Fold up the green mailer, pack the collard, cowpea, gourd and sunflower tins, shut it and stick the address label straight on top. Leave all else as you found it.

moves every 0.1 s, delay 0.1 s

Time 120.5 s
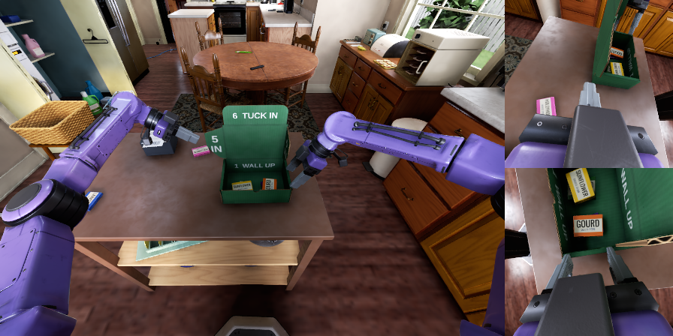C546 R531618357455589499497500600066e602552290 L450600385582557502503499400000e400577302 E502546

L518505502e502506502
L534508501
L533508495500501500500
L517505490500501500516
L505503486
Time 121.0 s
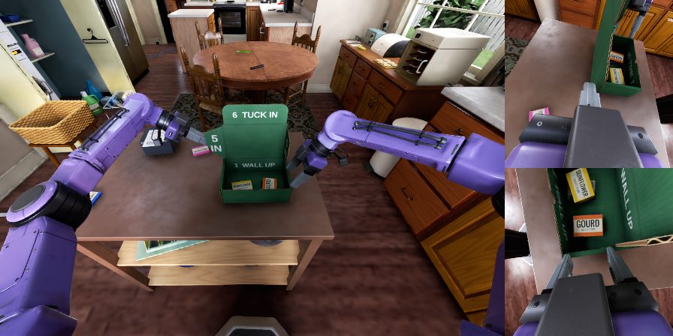C546 R531617357454589499497500600066e602551290 L460601383582558501502499400010e399579301 E502546

L506502485499500499528
L512502487
L518501489499500500525
L523501493
L526501497
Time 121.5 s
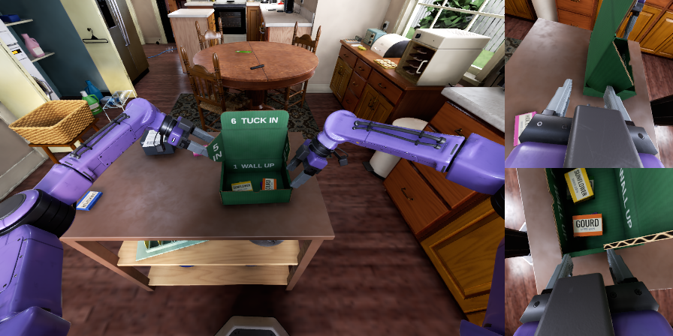C546 R531617356455589498496500600066e602551290 L466601376582558501502499400062e394579297 E502546

L529502500e509504506
L530502503500500499491
L528503505
L525502506500500500492
L524503506501500500500
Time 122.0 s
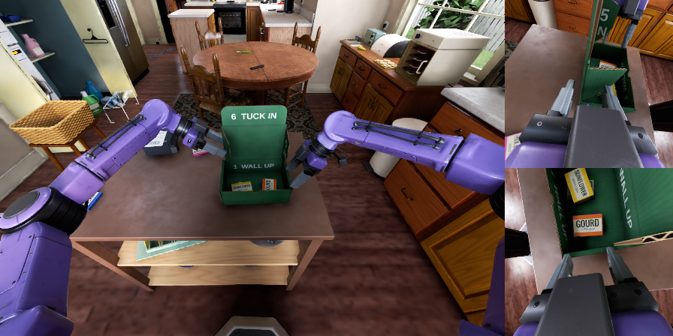C546 R531618356455589498497500600066e602552290 L478601376582557501502499400045e399581300 E502546

L524502506503499500500
L517503505503499500500
L509502504503500500463
L504503505508500500500
L504503505514500500500
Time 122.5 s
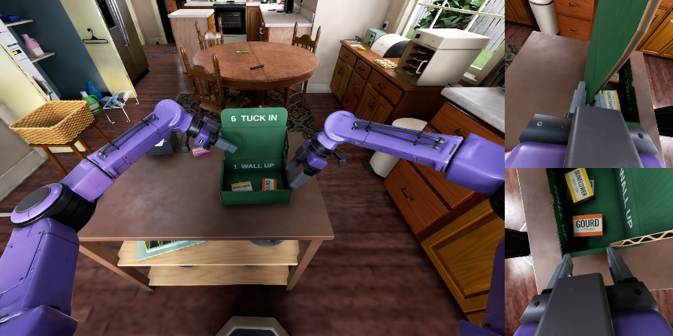C546 R531618356455589498497500600066e602552290 L484601377582557504501505400010e401581302 E502546

L504503505512499500500
R499519500500500498500
L503503505502498500497
L503503505501498500505
hold
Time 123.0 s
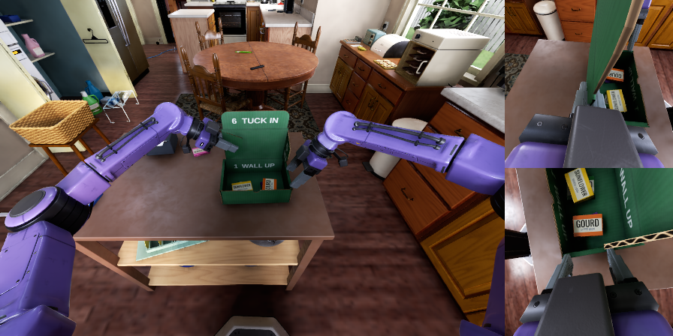C546 R531618357454589499498500600066e602552290 L485601377582556509500515401010e399581300 E502546

hold
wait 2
L499503506496497500532
L496503507491497500500
L491502507487498500500
L487502506487499500518e509500506
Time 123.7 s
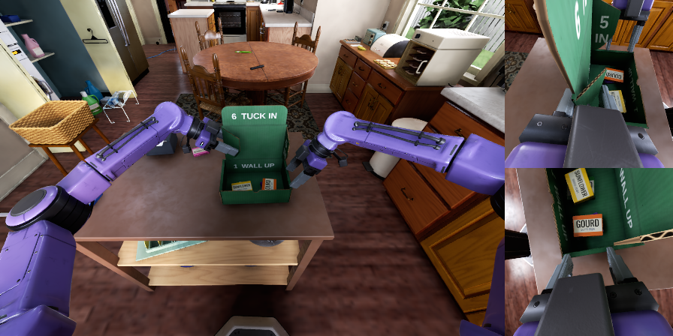C546 R531618356454589499498500600066e602552290 L484601377582557507502509400042e400580301 E502546

L477501501491500500500
L465501497
L455496496
L453491499
L465491501
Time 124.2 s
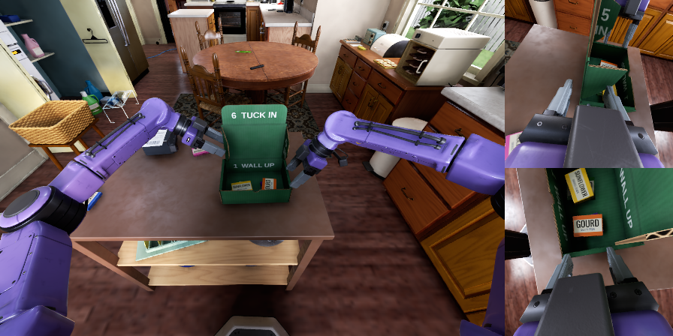C546 R531617356454589499498500600066e602552290 L473600376582557501502499400060e397580299 E502546

L480496503
hold
hold
hold
hold
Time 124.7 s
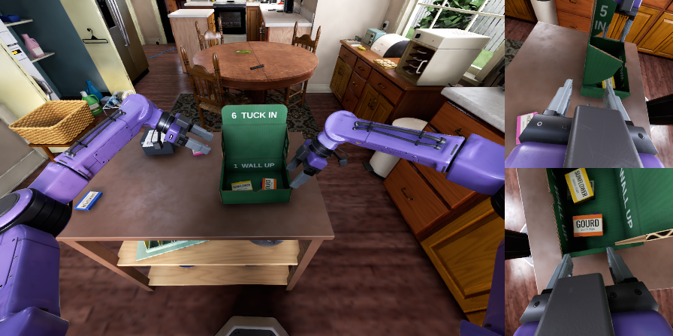C546 R531617356454589499498500600066e602552290 L463597376582557501502499400060e393578297 E502546

L501492500503496506524
L502482497507493512500
L503474494511491516500e484481488
L503474494511491517500
L503474495511491517500
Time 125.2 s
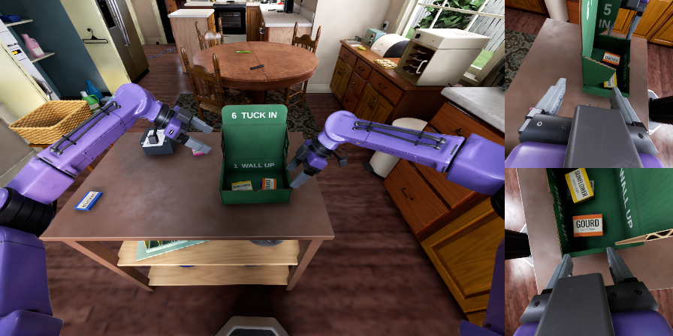C546 R531618357454589499498500600066e602552290 L464589373570569516511512401084e388572293 E502546

L503473496511491518500
L502473495511490518500
L503473495511491517500
L505474496511491517500
L510475497510492518500e513475505
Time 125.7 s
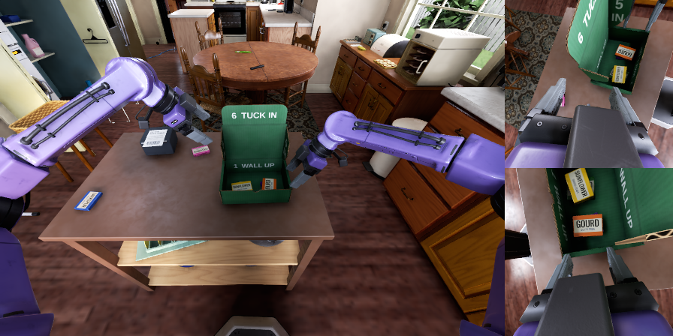C546 R531618357454589499498500600066e602552290 L465577370548580536518531407084e387563291 E502546

L520477498509493519500e523474512
L530480500508495520500
L543485503506497521500
L551489506505498522500
L556492507504499522500e569469520
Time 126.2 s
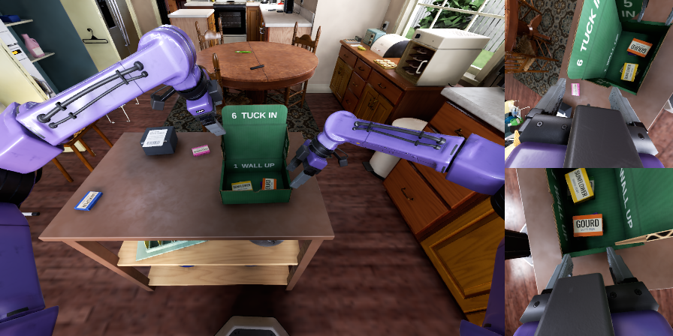C546 R531618356454589499498500600066e602552290 L480567369516585551512550414084e405546298 E502546

L553493507504499520500e569475514
L538496505503499514500e551485508
L520498504
L506501504500500502500
hold
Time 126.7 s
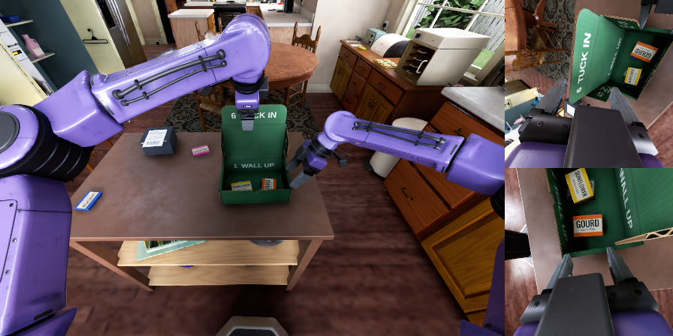C546 R531618356454589499498500600066e602552290 L495564369498584555503555416084e424539302 E502546

hold
hold
hold
L499521515
L499536525
L499535525
